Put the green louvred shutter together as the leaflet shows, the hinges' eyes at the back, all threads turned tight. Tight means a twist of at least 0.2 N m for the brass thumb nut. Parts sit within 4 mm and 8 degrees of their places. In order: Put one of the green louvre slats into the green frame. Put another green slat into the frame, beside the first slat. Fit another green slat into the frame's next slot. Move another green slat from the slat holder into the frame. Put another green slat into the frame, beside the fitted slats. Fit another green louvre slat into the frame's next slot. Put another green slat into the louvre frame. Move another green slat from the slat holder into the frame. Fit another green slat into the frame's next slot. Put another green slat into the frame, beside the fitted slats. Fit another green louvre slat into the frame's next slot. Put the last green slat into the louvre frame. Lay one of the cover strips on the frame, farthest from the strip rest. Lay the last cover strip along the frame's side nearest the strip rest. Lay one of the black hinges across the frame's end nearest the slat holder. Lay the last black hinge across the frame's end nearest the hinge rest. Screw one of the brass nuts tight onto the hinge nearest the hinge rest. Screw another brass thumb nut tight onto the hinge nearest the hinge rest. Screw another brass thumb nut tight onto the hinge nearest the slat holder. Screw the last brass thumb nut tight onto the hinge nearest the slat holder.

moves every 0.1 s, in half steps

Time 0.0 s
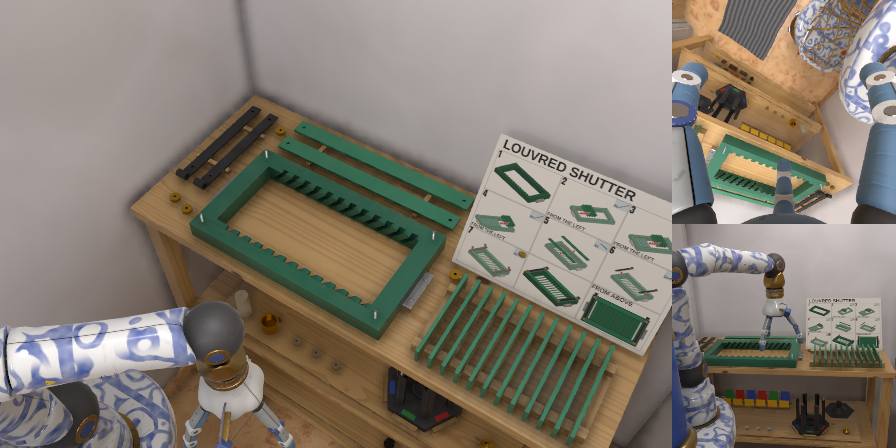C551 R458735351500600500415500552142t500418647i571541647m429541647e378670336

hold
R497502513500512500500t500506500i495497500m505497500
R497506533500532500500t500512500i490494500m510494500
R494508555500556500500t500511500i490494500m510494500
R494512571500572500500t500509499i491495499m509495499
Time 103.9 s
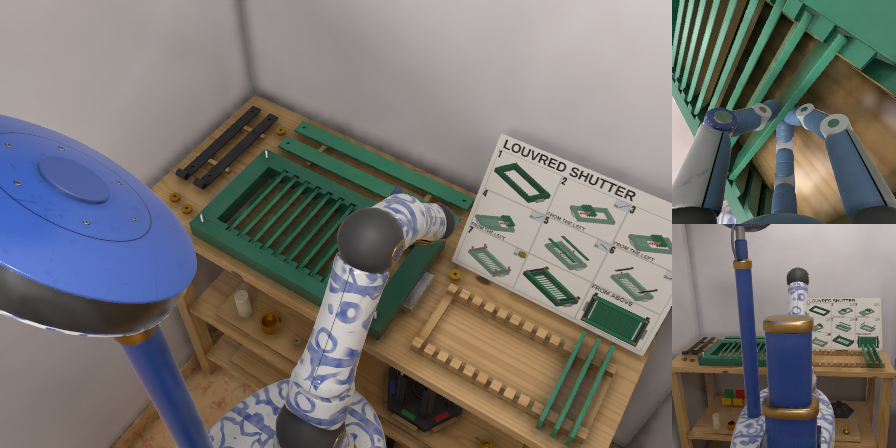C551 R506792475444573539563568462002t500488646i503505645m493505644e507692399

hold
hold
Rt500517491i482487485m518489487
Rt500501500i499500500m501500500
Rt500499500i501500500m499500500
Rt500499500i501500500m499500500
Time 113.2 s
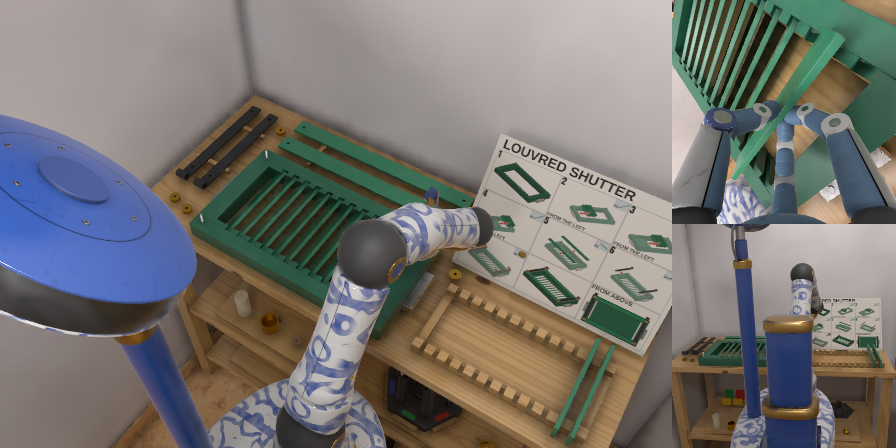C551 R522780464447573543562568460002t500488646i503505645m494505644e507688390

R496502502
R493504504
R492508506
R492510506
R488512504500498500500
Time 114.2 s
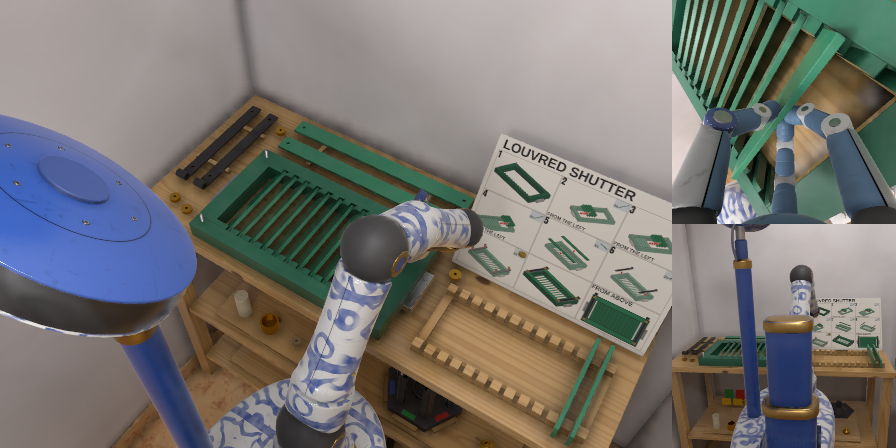C551 R517786467445573540562568461002t500488646i503505645m494505644e508690393

R485522514496498502500
R480524514498498501500
R482524514
R487518509
R493510504
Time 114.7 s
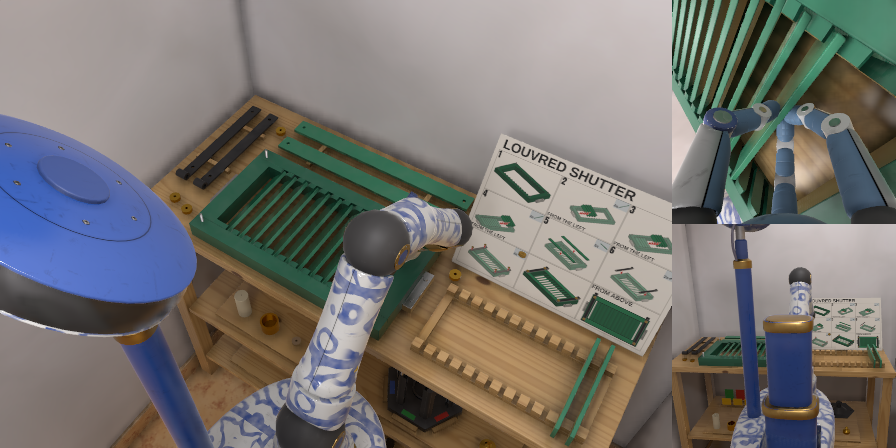C551 R513791470444573538562568461002t500488646i503505645m494505644e509692398

R498502501
hold
R500498500
Rt500524485i475483476m525484479
Rt500509496i490493493m509494494
Rt500499500i501500500m499500500
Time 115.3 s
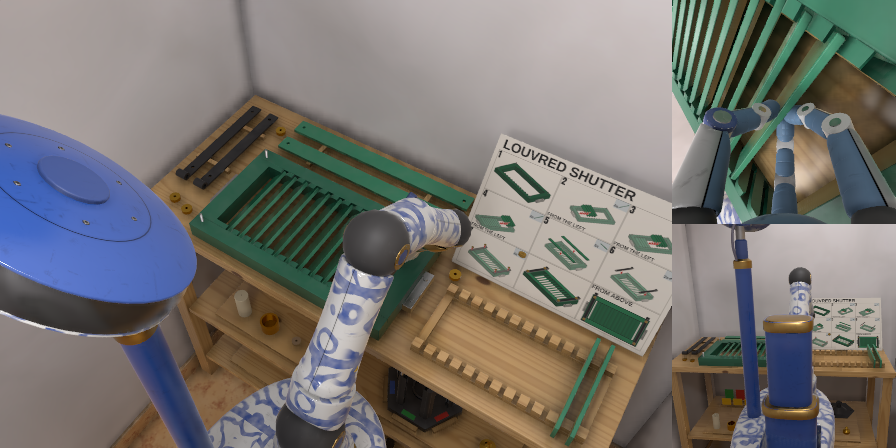C551 R512791470444573539562568461003t500487646i504506645m494505644e509692398

Rt500499500i501500500
Rt500499499i501500499m499500499
Rt500499499i501500499m499501499
Rt500495500i506503500m496502501
Rt500494500i511504501m493503502
Ri512503501m492503502
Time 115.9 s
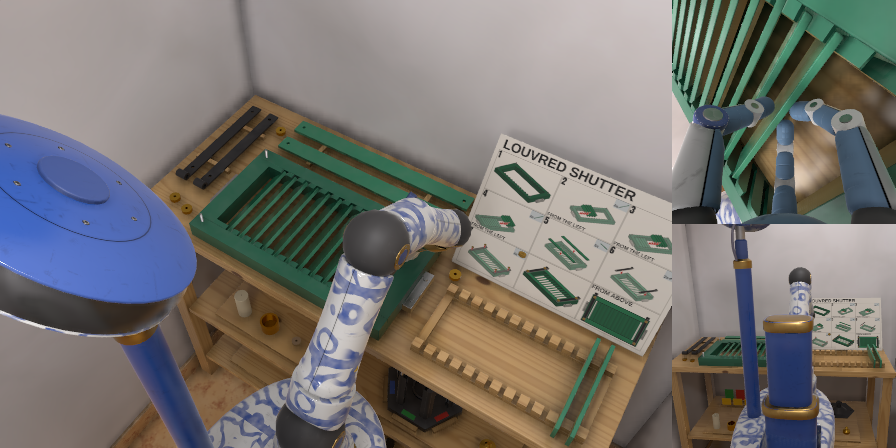C551 R512791470444573539562568461019t500480646i513510645m487509645e509692398

Rt500500501i507501501m495501501
R502498499498500501500t500501501
R513484491m499500501
R526466485
R535456476
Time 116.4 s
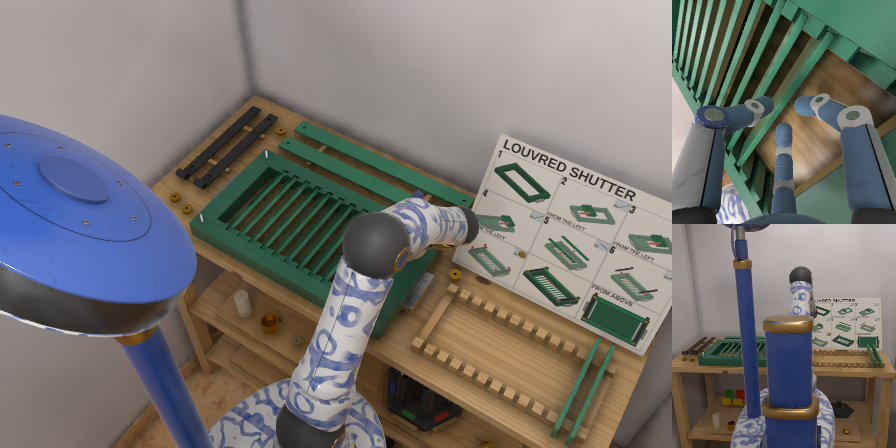C551 R516787468444573538562568460024t500480647i518510646m483510647e509691396

R543456469497498499500
R558464459495498494500
R570474448492500488500
R578484438490500485500
R581488434487500484500
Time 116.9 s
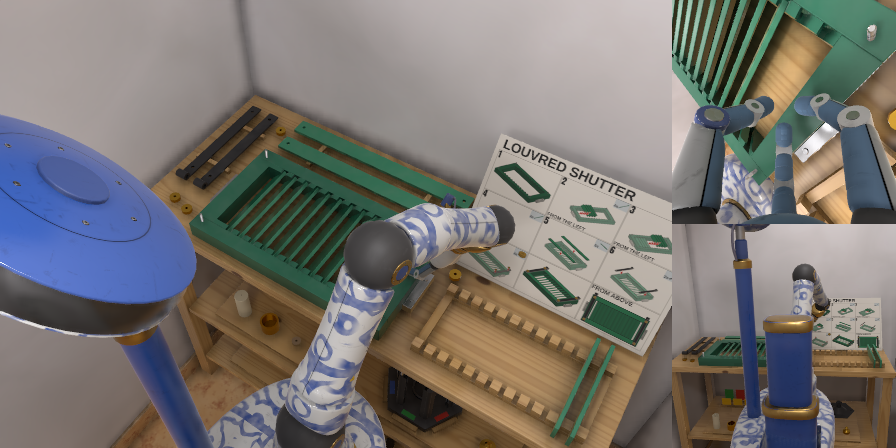C551 R531780456449579534566561457024t500480647i518510646m483510647e509688390

R583490433487500484500
R583492435489500483500
R583492433488500481500
R585492434486500482500
R584492432486500482500
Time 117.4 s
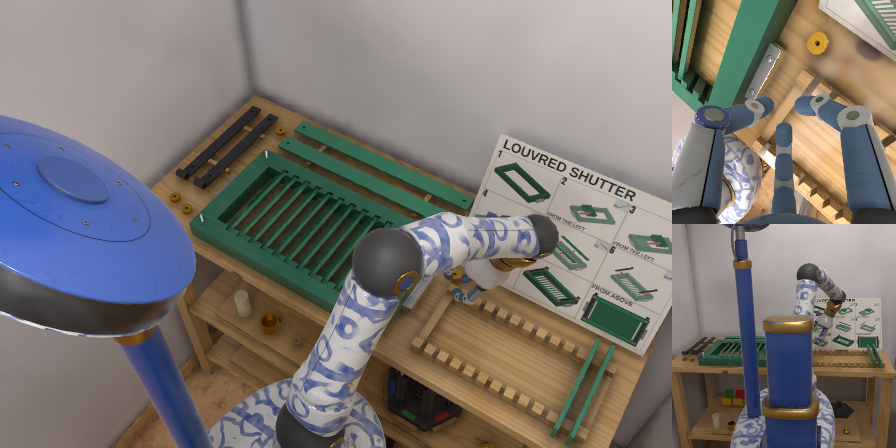C551 R555777436463590525575544450024t500480647i518510646m483510647e512688386

R583492435488500481500
R583490435488500481500
R583492435486500482500
R583494433486500482500
R583492433488500481500
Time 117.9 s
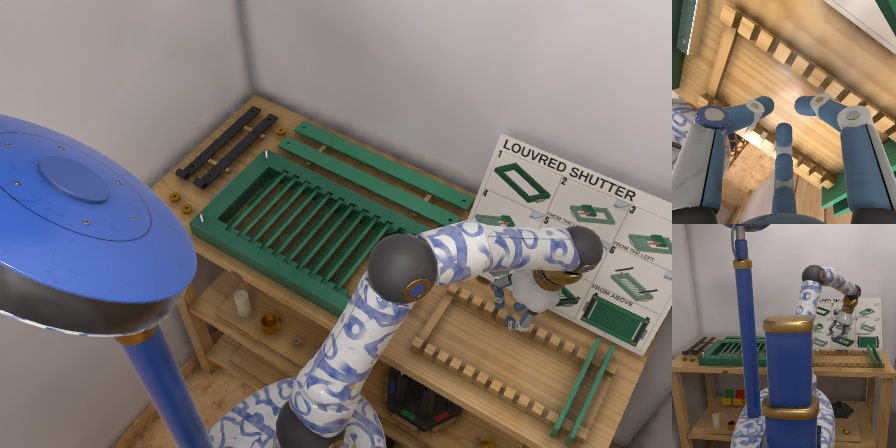C551 R578775418478596515580526446024t500480647i518510646m483510647e517690384

R583492433488500481500
R585492434488500481500
R583492435488500481500
R583496433488500481500e528518506
R576506438489500483500
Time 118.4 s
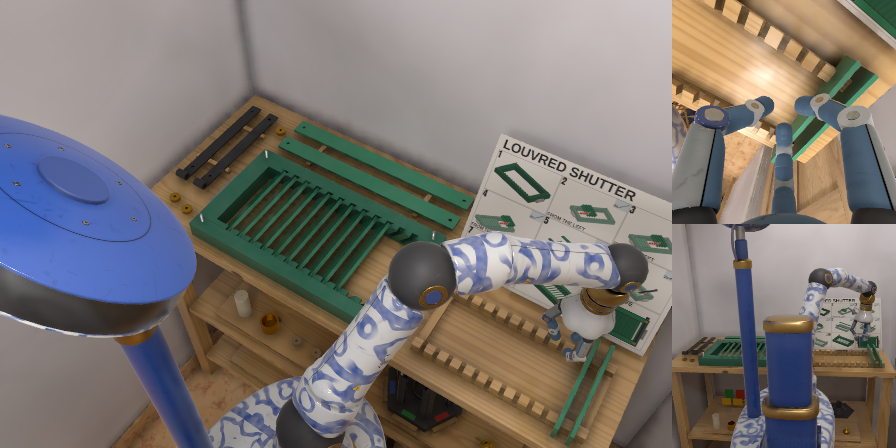C551 R600774399493600505583508444024t500480647i518510646m483510647e524694384

R567520447490500485500
R545536466492500488500
R522544482
R507530496498500496500
R502512499
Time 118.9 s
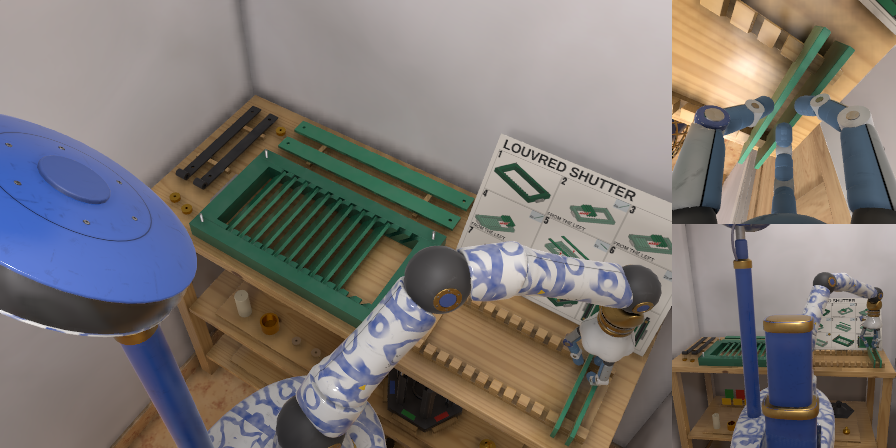C551 R608781393500600500583500444024t500480647i518510646m483510647e530698385

hold
hold
R500512500
R500526500
R500532500
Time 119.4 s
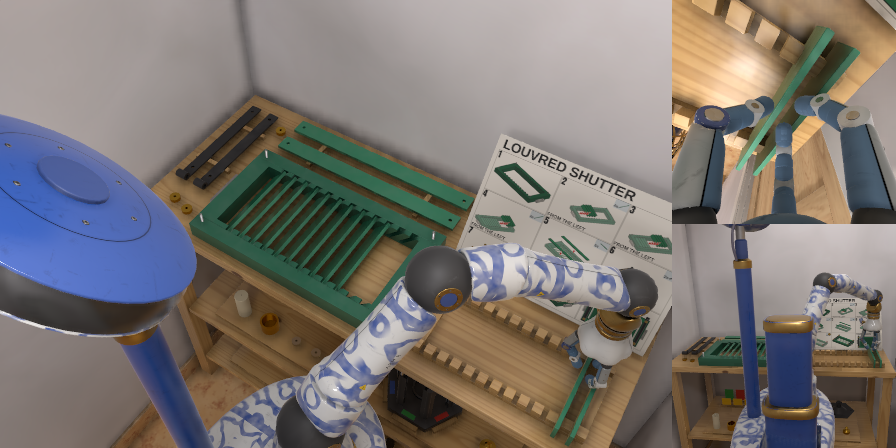C551 R608785393500600500583500444024t500480647i518510646m483510647e531699385

R498528501
R498516501
hold
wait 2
Rt500506500i497498501m505497500
hold
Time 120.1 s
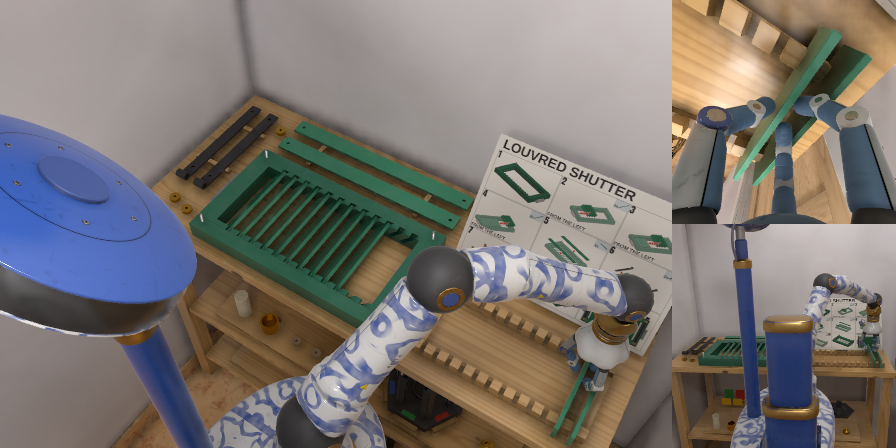C551 R608788393500600500583500444020t500483647i517509647m485509647e531699386

Rt500506500i496498500m505497500
Rt500506500i495497500m505497500
Rt500501500i495497500m501500500
Rt500500499i495497499
Ri494496499
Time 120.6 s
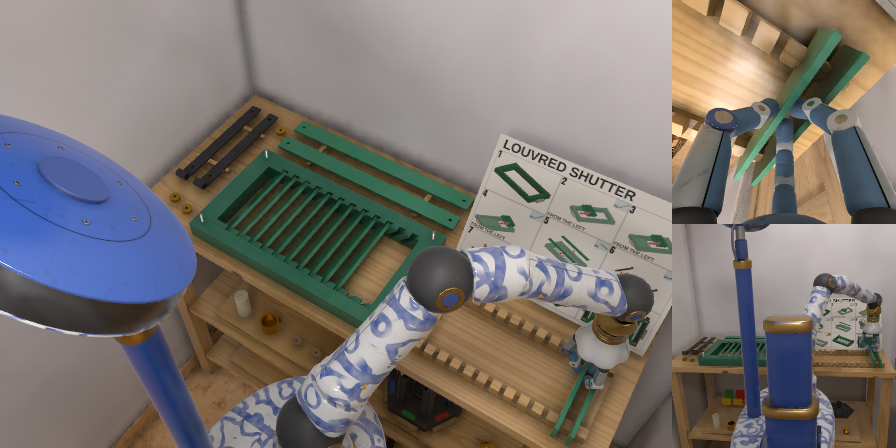C551 R608788393500600500583500444012t500485647i511507647m488508647e531699386

Ri494496499
Rt500508497i493495496m508494496
Rt500521489i480487484m523486484
Rt500531480i470480470m533480471
Rt500533476i469478467m531480469
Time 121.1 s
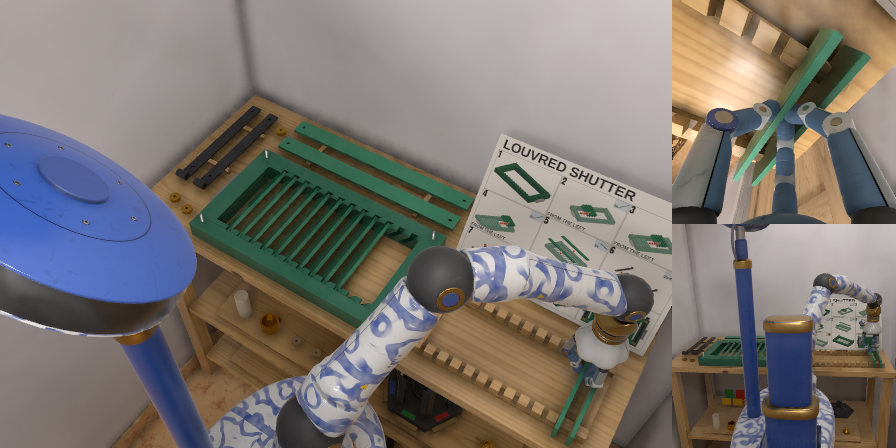C551 R608788393500600500583500444002t500487647i505505645m494505644e531699386

R500486500t500532477i468479467m532480468
R500462500
R498438501
R494422505501500502500
R476426519505500506500
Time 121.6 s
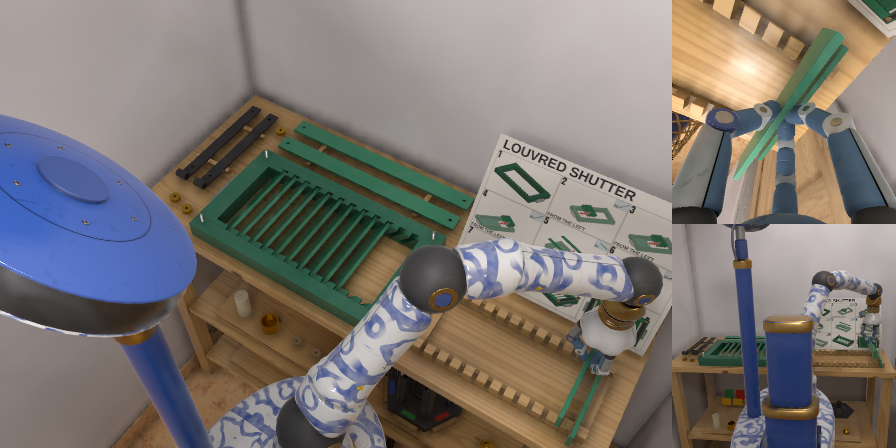C551 R607774394499600501583501444002t500488646i504506645m495506644e528697384

R455444539508500512500
R433470554513500516500
R424492562514500518500
R419502566514500520500
R417506567515500521500
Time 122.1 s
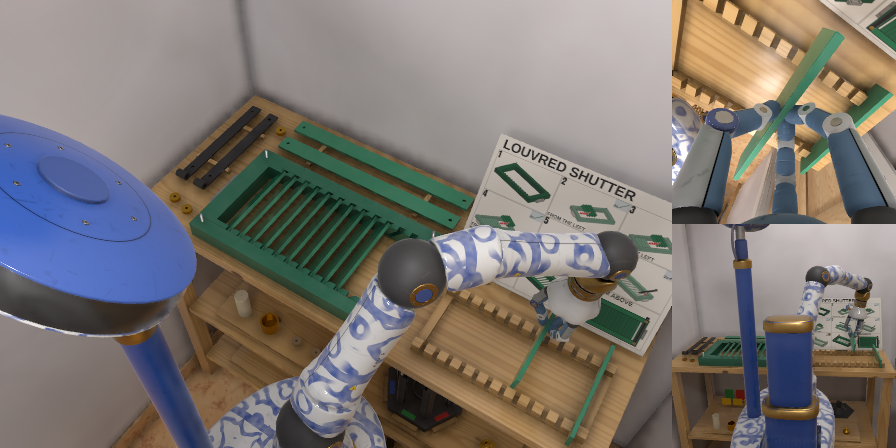C551 R588769409486598512582519445002t500488646i504506645m495506644e521691383

R417508567515500521500
R417506567515500521500
R417506567515500521500
R417508567516500519500
R417508567516500519500
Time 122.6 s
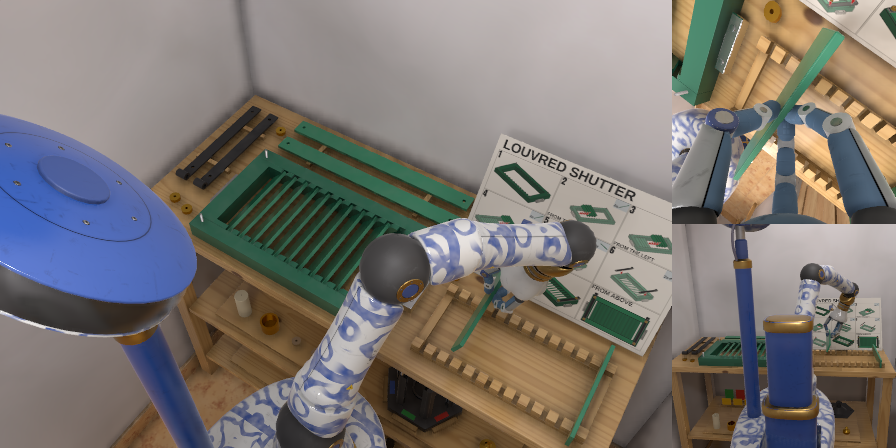C551 R566771428469592525577540449002t500488646i504506645m495506644e514688383

R417508567515500521500
R419508566515502521500
R419508566514502520500
R417506565516500519500
R417508567517500520500
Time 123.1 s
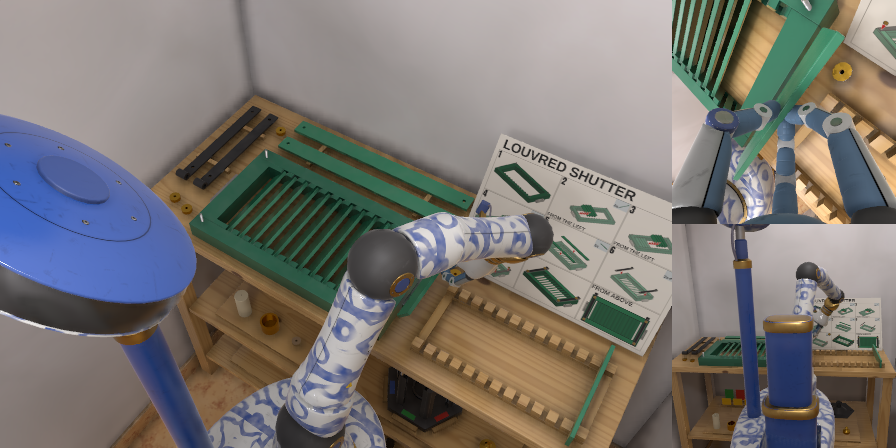C551 R545772446455581537568559456002t500488646i504506645m495506644e510687384

R422514562514500520500
R429524559512500514500
R441530548507500510500
R455534534
R472528521504502503500
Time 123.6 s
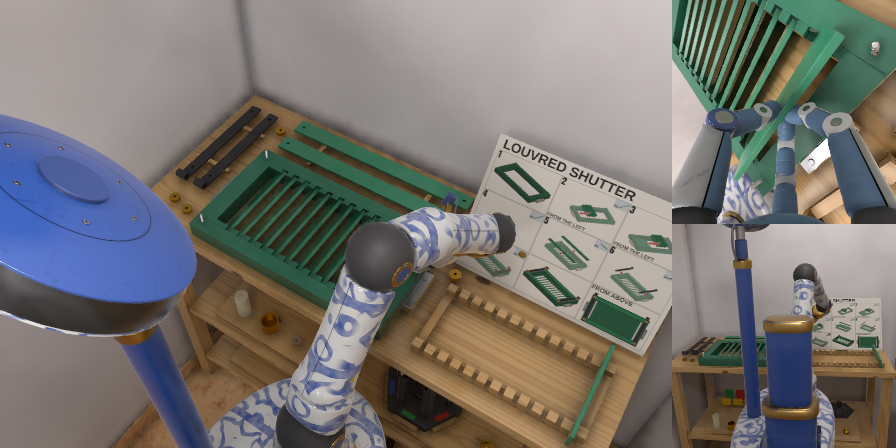C551 R530778458447574542562568461002t500488646i504506645m495506644e509688389

hold
R498502501
hold
hold
R496502502498502501500
R493506504496504502500
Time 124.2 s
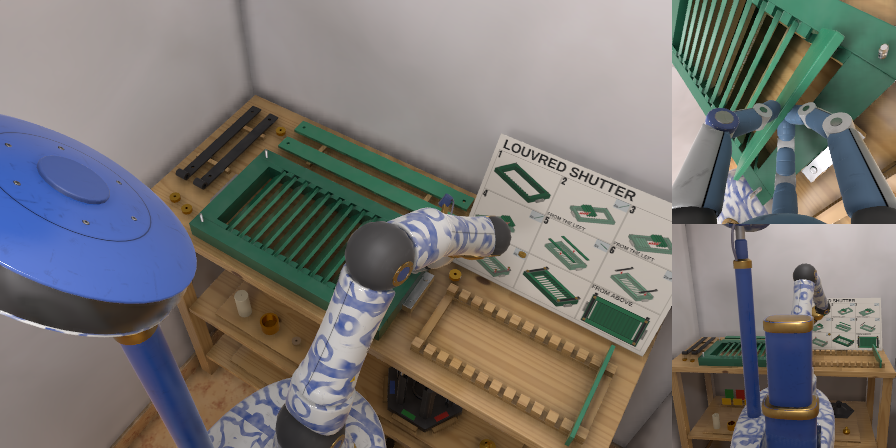C551 R528780459447573544561568460002t500488646i504506645m495506644e509688389

R489510505
R489512505
R488512504500498500500
R489510501498498501500
R490512503
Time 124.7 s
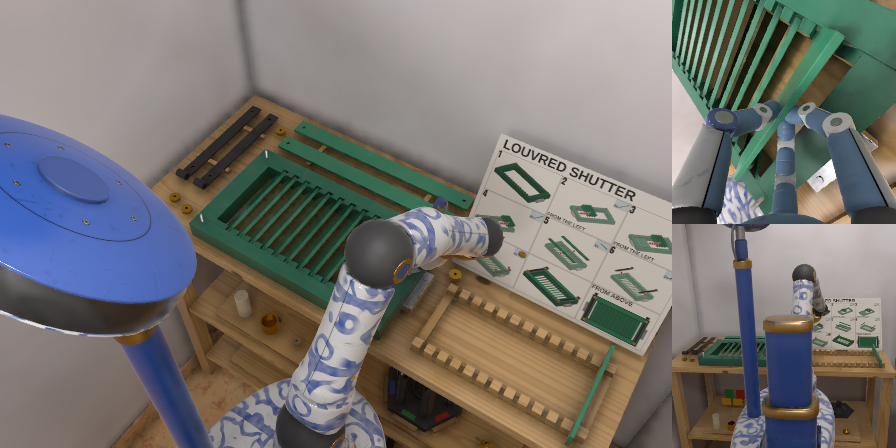C551 R525783460447573543561568459002t500488646i504506645m495506644e509689390

R490514507498498501500
R488516511496496502500
R487518514495496503500
R487520514496496502500
R486520512
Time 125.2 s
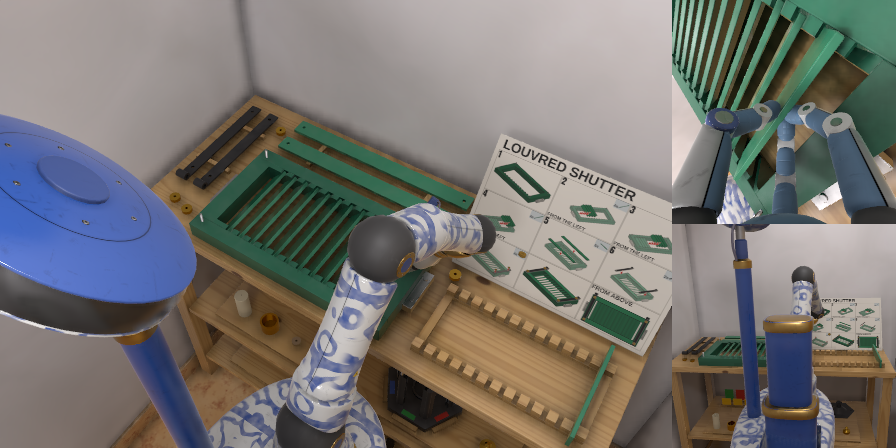C551 R522787463444573539561568459002t500488646i504506645m495506644e511691394

R488516508
R489512505
hold
R498502501
hold
hold
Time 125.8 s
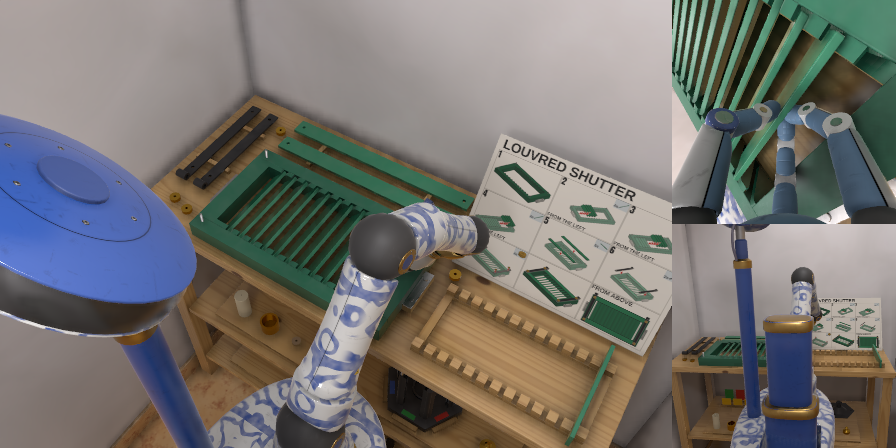C551 R520790465444573539561568459002t500488646i504506645m495506644e511692396

Rt500524485i475483477m525483478
Rt500509496i490493494m510494494
Rt500499500i501500500m499500500
Rt500499500i501501500m499501500
Rt500499499i501501499m499501499
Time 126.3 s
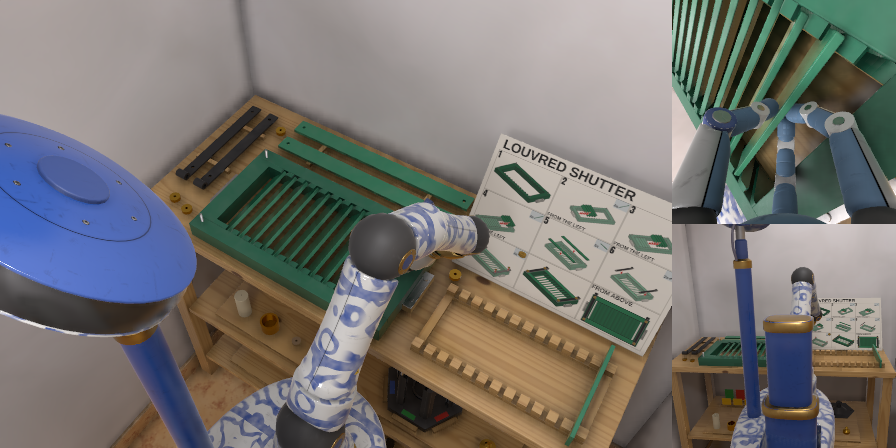C551 R520790465444573539561568459007t500485647i506507645m493507645e511692396

Rt500499499i501501499m499501499
Rt500495499i506503500m495502500
Rt500494500i508503501m491503501
Rt500496500i508502501m489504502
Ri508502502m490504503
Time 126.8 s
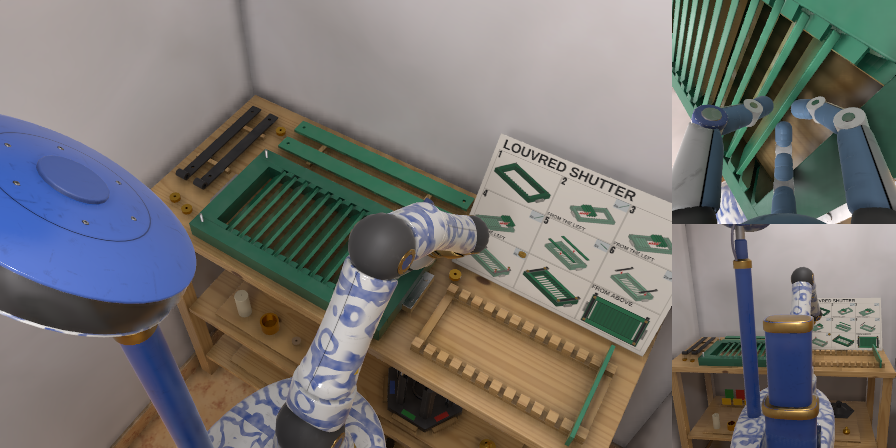C551 R520790465444573539561568459020t500480646i513509645m485508645e511692396

R504498498i506502501m493504502
R515482490i505502502m495504502
R528466481i503501501
R543456469498498501500i500500501m500502501
R553456459495498498500i498499500m503499500
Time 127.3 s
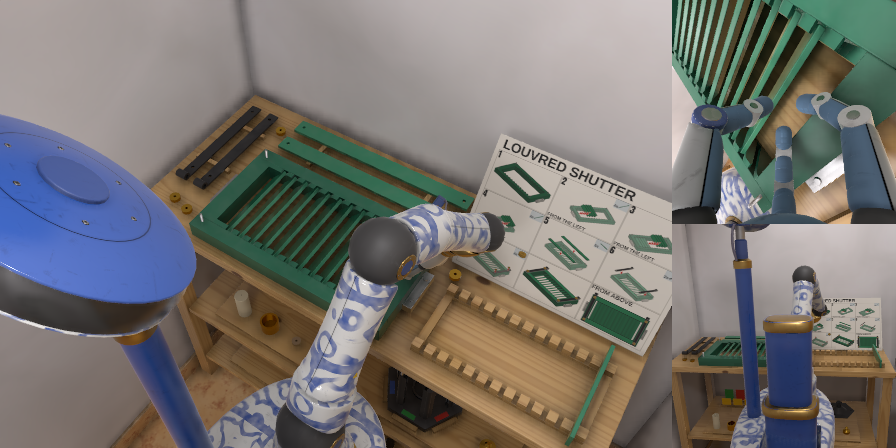C551 R527783460444574538561567458029t500480646i519511647m478512648e511691393

R567468446493498490500i498499499m504498499
R577482431490500485500
R582488427487500484500m502499499
R585490425486500482500
R584490423487498480500
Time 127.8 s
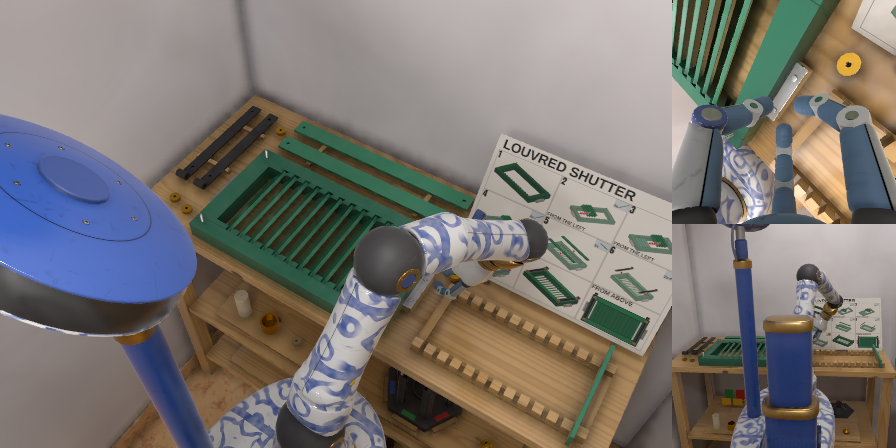C551 R547779441455584530570554453025t500480646i518510646m482510647e512689387

R584490423487498480500
R584490423486500482500
R585492425486500482500
R584492423487500480500
R584490423487500480500
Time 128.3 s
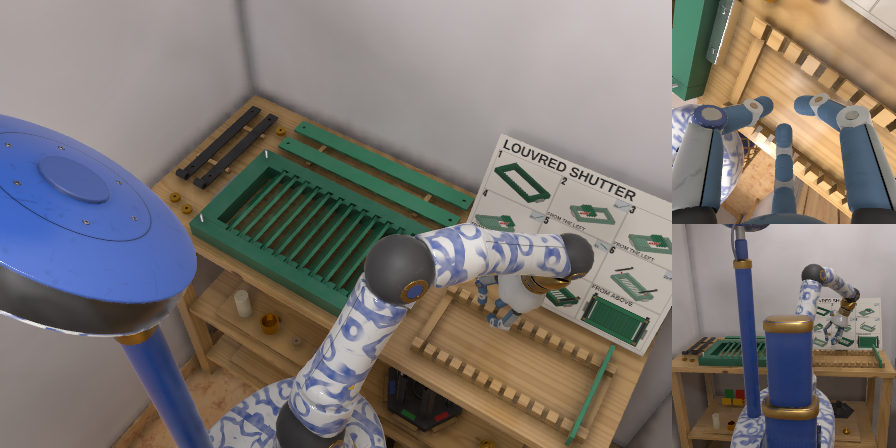C551 R568777422469592522577538448025t500480646i518510646m482510646e516689384

R584490423486500480500
R585492425486500480500
R585492425487500480500
R584492423487498480500
R584492423487498480500
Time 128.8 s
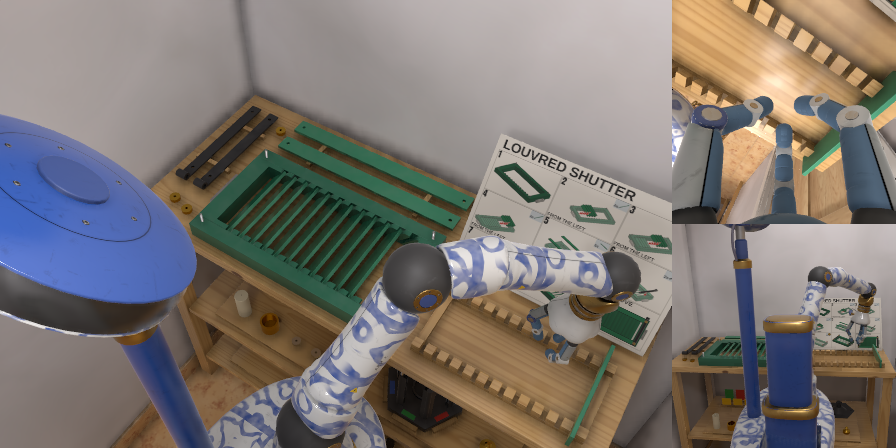C551 R592774399486599509582517445025t500480646i518510646m482510646e522691382

R583494426487500480500
R580502428488500481500
R571516437489500483500e531524504
R550536457492500488500
R526546480495500494500
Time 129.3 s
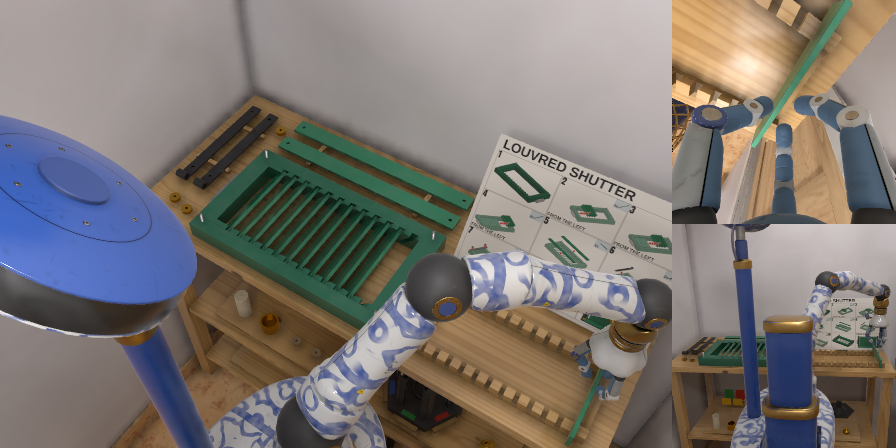C551 R609778384499600501583502444025t500480646i518510646m482510646e530697381

R510532493
R502512499498500496500
hold
hold
R500514500
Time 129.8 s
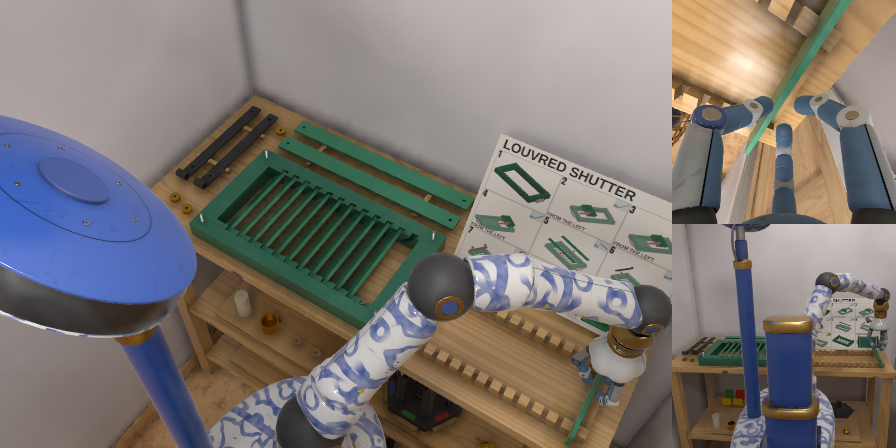C551 R610781383500600500583500444025t500480646i518510646m482510646e531698382

R500526500
R500530500
R500528500
R500516500
R500506500
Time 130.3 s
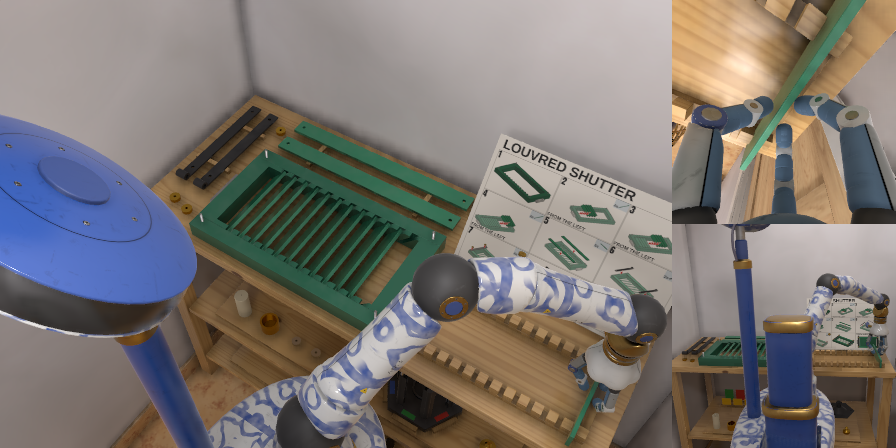C551 R610788383500600500583500444025t500480646i518510646m482510646e533699383

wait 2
Rt500502500i498499500m502499500
Rt500504500i496498500m504498500
Rm504498500
Rt500504500i496498500m504497500
Rt500504500i496498500m504497500
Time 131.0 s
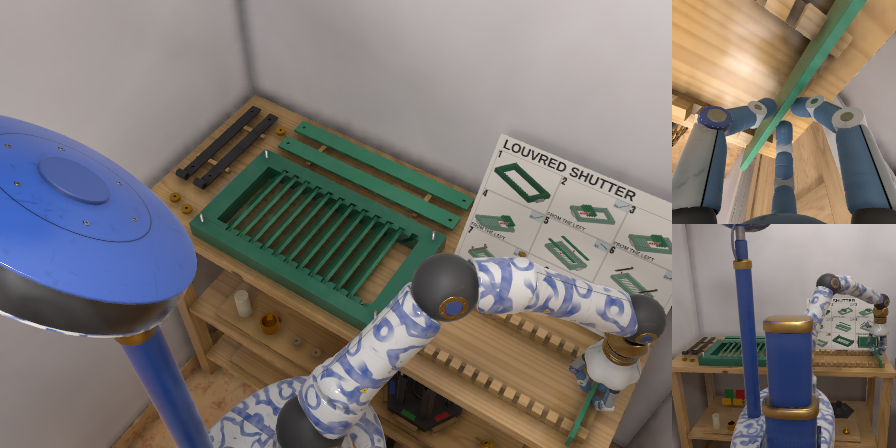C551 R610788383500600500583500444017t500483646i514508646m486509647e533699383

Ri496498500m504497500
Rt500499500i496498500m505497500
Ri495497500m500500499
Ri495497500
Ri495497500m498501500
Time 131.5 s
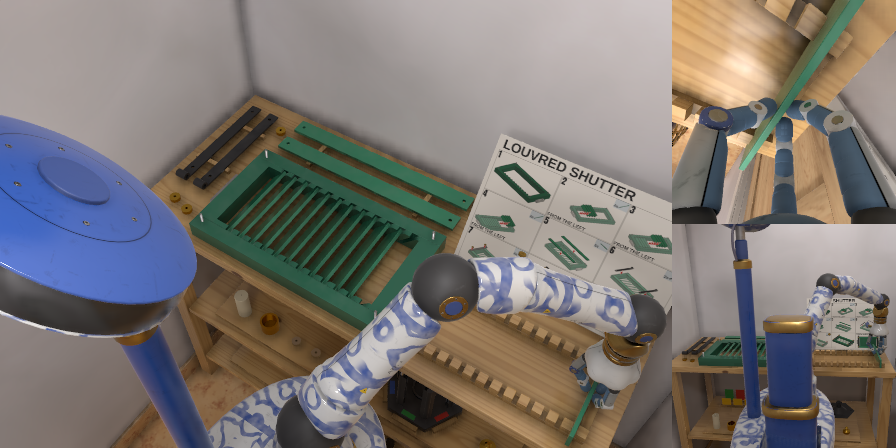C551 R610788383500600500583500444010t500483647i508506647m489506646e533699383

Ri498498499m501499500
Rt500513494i484490489m516490491
Rt500525486i472483474m529483477
Rt500531479i467479463m534480466
R500496500m532481468
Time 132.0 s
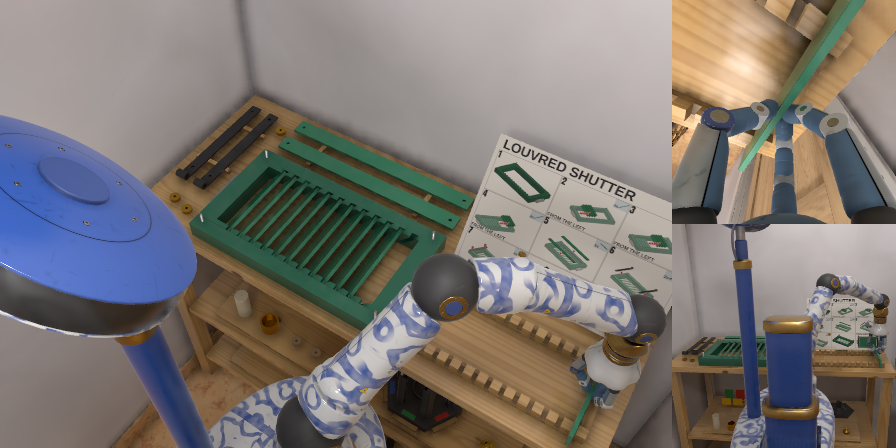C551 R610788383500600500583500444002t500486646i504504645m493504644e533699383

R500474500m532481468
R500448500i468479465
R495428503503500501500
R488422511504500503500
R465436529506500508500
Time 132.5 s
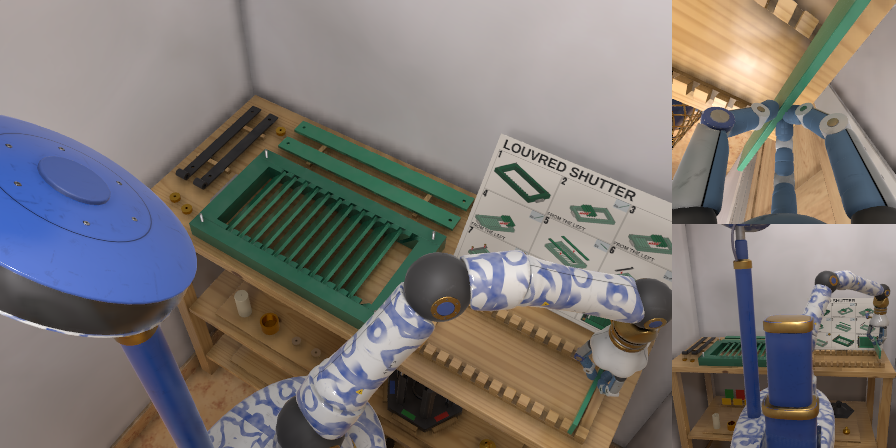C551 R609774384500600501583501444002t500487645i503504645m494504644e529696381

R443458547510500515500
R429480559514502518500
R422498562514502520500
R419506566515500521500
R419508566515500521500
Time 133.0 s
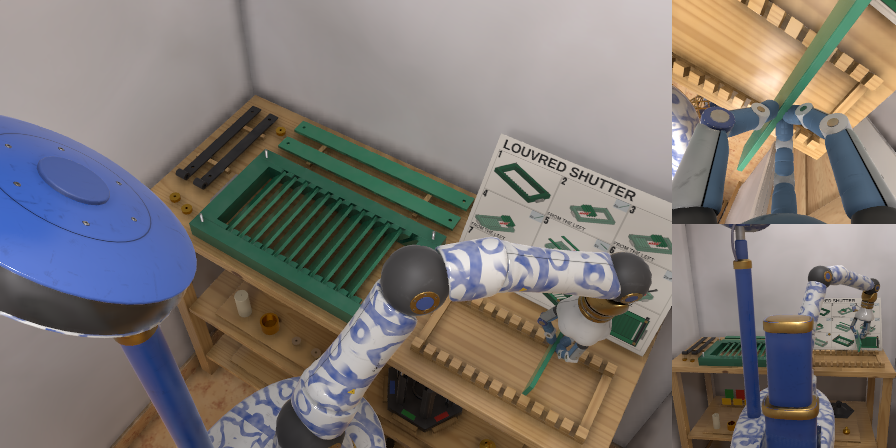C551 R590769399485598512581519445002t500487645i503504645m494504644e521691380

R419506566515502521500
R417506567515502521500
R417508567517502520500
R417508567516500519500
R418508564514500520500
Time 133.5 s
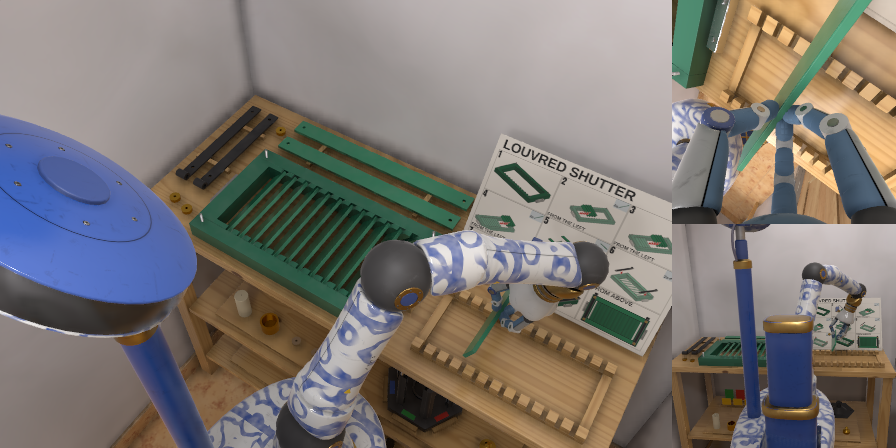C551 R569771417469592526575540448002t500487645i503504645m494504644e514687380

R418508564515502521500
R419508566517502520500
R417508567517502520500
R417508567515502521500
R420510563514502520500
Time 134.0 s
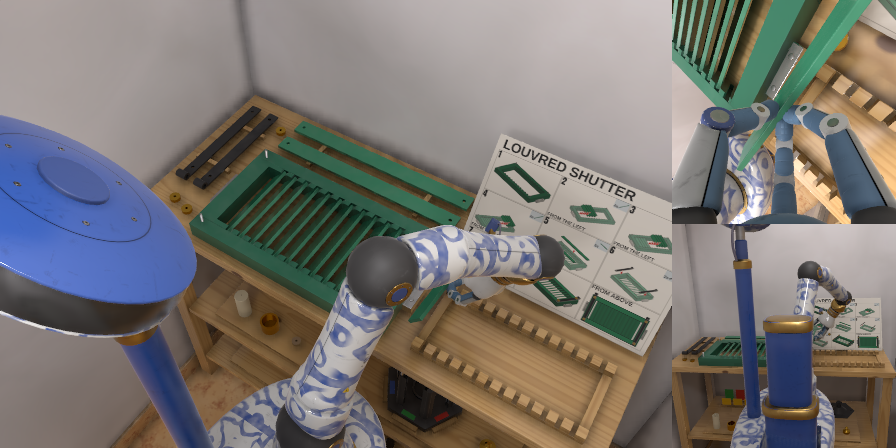C551 R547772435454580538566559454002t500487645i503504645m494504644e509686381

R427518560513500516500
R435528553511500512500
R449534542
R463532528504502503500
R480520514
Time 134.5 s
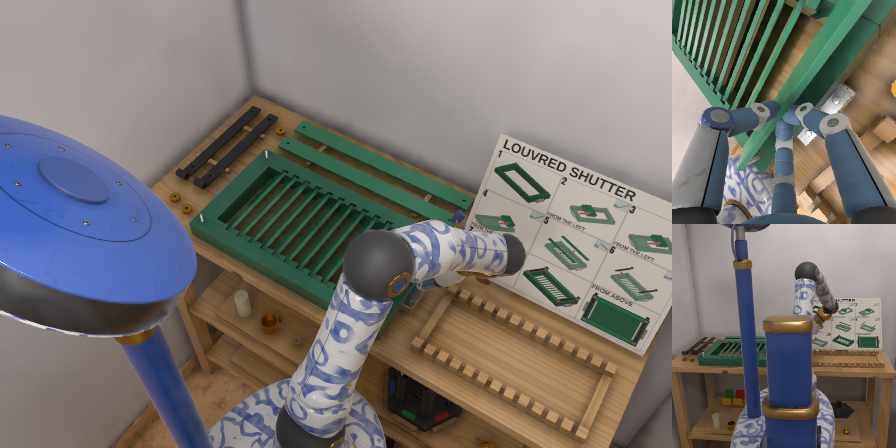C551 R532779448448573544560568459002t500487645i503504645m494504644e509686384

hold
hold
hold
R496504502501498497500
R494508505502496495500
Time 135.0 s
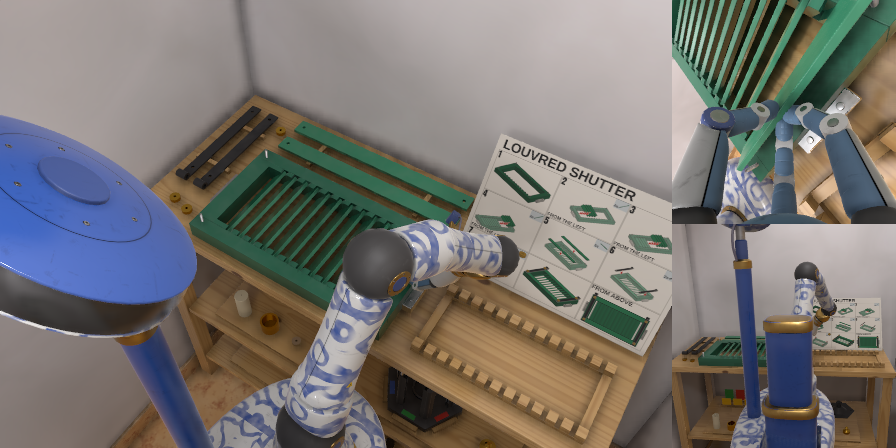C551 R531780449448573544561568459002t500487645i503504645m494504644e508686384

R492512506
R489512505
R487512502
R487510500498498501500
R488510504
